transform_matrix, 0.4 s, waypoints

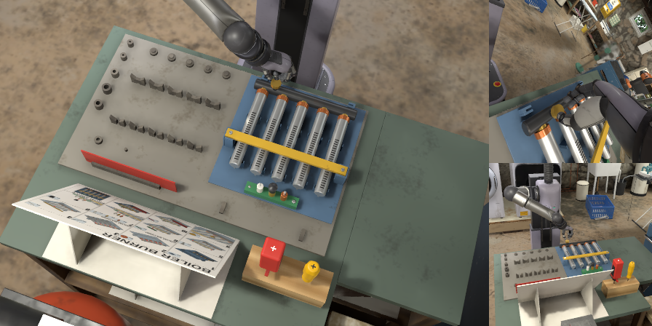R 367 55 103, 4 1 -100, -36 93 -1, 19, tips 13 25 103, 19 57 105, 5 56 104, -9 34 55. Base. Camera 1118 200 1344, -37 -11 -92, -33 94 3
matrix: -0.932 -0.361 0.038 0.367 -0.361 0.932 0.008 0.055 -0.038 -0.006 -0.999 0.103; gripper: 0.019; thumb: 0.013 0.025 0.103; index: 0.019 0.057 0.105; middle: 0.005 0.056 0.104; ring: -0.009 0.034 0.055
base: 0.000 0.000 0.000

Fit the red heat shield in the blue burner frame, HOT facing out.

matrix: -0.474 -0.880 0.014 0.368 -0.880 0.475 0.032 0.055 -0.035 0.003 -0.999 0.113; gripper: 0.023; thumb: 0.013 0.021 0.105; index: 0.020 0.057 0.105; middle: 0.005 0.057 0.106; ring: -0.009 0.034 0.056
